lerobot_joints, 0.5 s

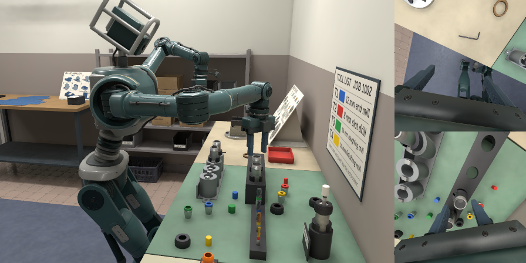R joints 96 41 -92 86 -86 92 -73, 521 -217 149, 0 0 -100, 88 47 0, 49. L joints -27 127 42 126 122 -78 54, 341 239 231, 0 0 -100, 0 -100 0, 110. Torso joints 395. Base. Camera 286 -1251 512, 2 96 -27, 100 -3 0
{"right_j1.pos": 95.8, "right_j2.pos": 40.7, "right_j3.pos": -91.9, "right_j4.pos": 86.2, "right_j5.pos": -85.9, "right_j6.pos": 92.2, "right_j7.pos": -72.5, "right_grip.pos": 45, "left_j1.pos": -27.2, "left_j2.pos": 126.9, "left_j3.pos": 42.0, "left_j4.pos": 125.7, "left_j5.pos": 121.6, "left_j6.pos": -78.5, "left_j7.pos": 54.1, "left_grip.pos": 100, "t1.pos": 395.2, "forward.pos": 0.0, "left.pos": 0.0, "turn_left.pos": 0.0}

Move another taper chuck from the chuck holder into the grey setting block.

{"right_j1.pos": 92.2, "right_j2.pos": 40.7, "right_j3.pos": -93.1, "right_j4.pos": 86.5, "right_j5.pos": -88.4, "right_j6.pos": 88.5, "right_j7.pos": -72.4, "right_grip.pos": 45, "left_j1.pos": -27.2, "left_j2.pos": 126.9, "left_j3.pos": 42.0, "left_j4.pos": 125.7, "left_j5.pos": 121.6, "left_j6.pos": -78.5, "left_j7.pos": 54.1, "left_grip.pos": 100, "t1.pos": 395.2, "forward.pos": -0.2, "left.pos": -0.1, "turn_left.pos": 0.0}
